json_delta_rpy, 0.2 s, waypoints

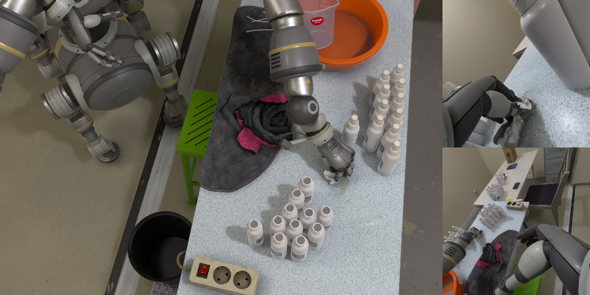R 544 33 348, 17 82 -55, 76 -46 -46, 81, tips 13 -10 103, 18 89 104, 3 90 105, -11 90 102, -24 88 86. L 936 352 13, 21 7 -98, -94 -25 -22, 0, tips 11 -39 105, 20 -42 106, 2 -41 106, -11 -38 102, -23 -40 92. Camera 1288 -39 1234, -42 14 -90, 48 87 -9

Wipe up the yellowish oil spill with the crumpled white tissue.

{"right": {"position": {"x": 0.7, "y": 0.4, "z": -0.7}, "rotation": {"roll": -0.1, "pitch": -0.4, "yaw": 0.0}}, "left": {"position": {"x": 2.4, "y": 4.5, "z": 10.0}, "thumb": {"thumb_x": 3.9, "thumb_y": -22.7, "thumb_z": -10.5}, "index": {"index_x": -4.1, "index_y": 15.1, "index_z": -7.1}, "middle": {"middle_x": 2.3, "middle_y": 7.4, "middle_z": -3.7}, "ring": {"ring_x": 0.0, "ring_y": -0.4, "ring_z": -0.4}, "little": {"little_x": -0.1, "little_y": -0.9, "little_z": 0.0}}}
